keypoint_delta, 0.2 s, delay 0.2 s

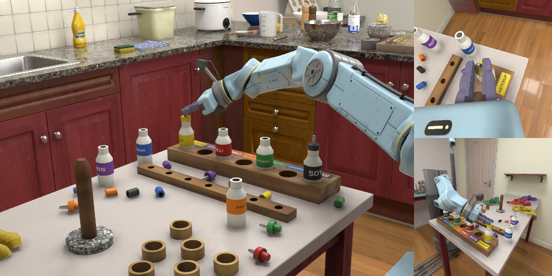R -59 365 1374, -88 44 18, 20 -1 98, 13. Camera 506, -1 31 95, 100 3 0

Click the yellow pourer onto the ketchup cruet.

R500507500
